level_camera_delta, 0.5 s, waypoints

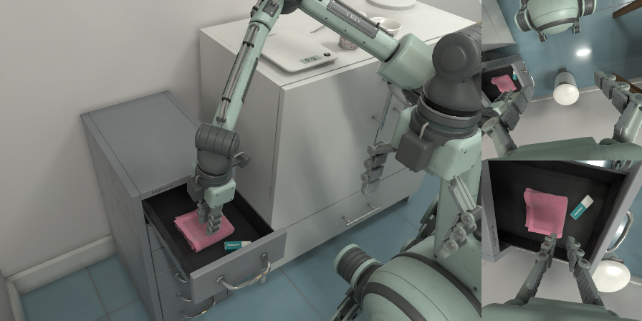R -54 659 599, -10 98 15, 53 18 -83, 22. L 231 413 383, 0 100 0, 54 0 -84, 116. Camera 1283, 1 63 77, 100 -2 0

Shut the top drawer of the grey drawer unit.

R581483424511500507479 L500500500
